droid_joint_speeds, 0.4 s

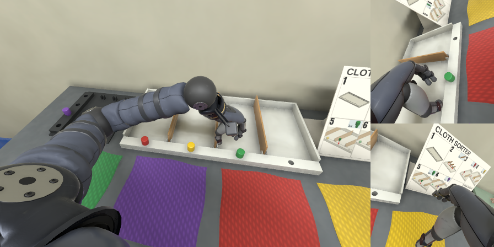R joints 64 53 -42 118 57 -97 48, 527 -247 188, 0 0 -100, 100 0 0, 96, tips 15 -12 123, 21 106 124, 4 106 125, -13 107 122, -28 104 102. L joints 52 42 -49 124 53 -84 32, 483 112 95, 0 0 -100, -84 54 0, 41, tips 15 -19 124, 24 -75 125, 6 -75 125, -10 -40 66, -22 -39 60. Torso joints 593. Base. Head 32 46. Camera 119 42 519, 59 37 -72, 53 -85 0

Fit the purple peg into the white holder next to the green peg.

[0.00, 0.00, 0.00, 0.00, 0.00, 0.00, 0.00, 0.00, 0.000, 0.000, 0.000, 0.000, 0.000, 0.000, 0.000, 0.000, 0.000, 0.000, 0.000, 0.000, 0.000, 0.000, 0.000, -0.33, 0.69, 0.33, 0.24, 0.27, 0.29, -0.08, 0.58, 0.000, 0.000, 0.000, 0.000, 0.000, 0.000, 0.000, 0.000, 0.000, 0.000, 0.000, 0.000, 0.000, 0.000, 0.000, 0.000, 0.000, 0.000, 0.000, 0.00, 0.00]
